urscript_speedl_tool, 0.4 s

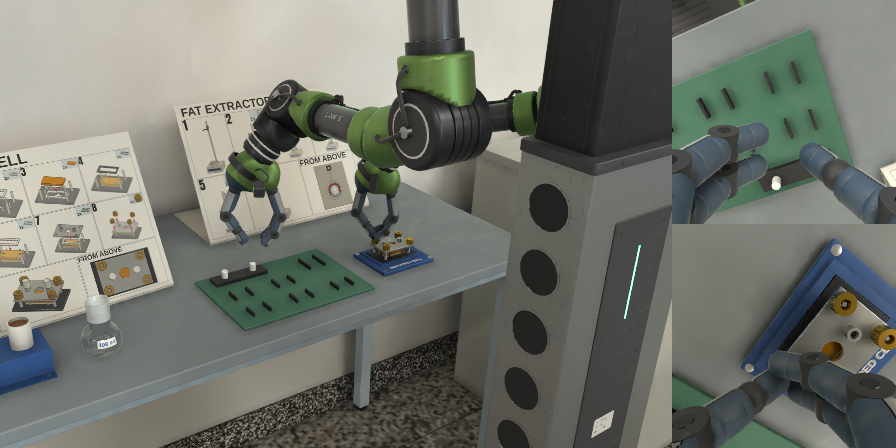R 95 622 1385, 0 100 -1, 97 0 -24, 0, tips 0 -5 144, 12 -1 143, -12 9 146. L -129 542 1178, 0 100 0, -99 0 -14, 20, tips 0 19 145, 12 -18 147, -12 -18 147. Base. Camera 681, 1 40 92, 100 -2 0

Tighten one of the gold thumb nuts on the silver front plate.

speedl(in_tool([0.000, 0.000, -0.017, 0.01, 0.00, -0.06]), a=5) # right
rq_move(225) # right
set_thumb([0.000, -0.079, 0.034]) # right
set_index([0.000, 0.064, 0.020]) # right
set_middle([0.000, 0.065, 0.023]) # right
speedl(in_tool([-0.001, -0.001, 0.000, 0.00, 0.00, 0.00]), a=5) # left
rq_move(216) # left
set_thumb([0.000, 0.000, 0.000]) # left
set_index([0.000, 0.000, 0.000]) # left
set_middle([0.000, 0.000, 0.000]) # left
set_base([0.000, 0.000, 0.000])
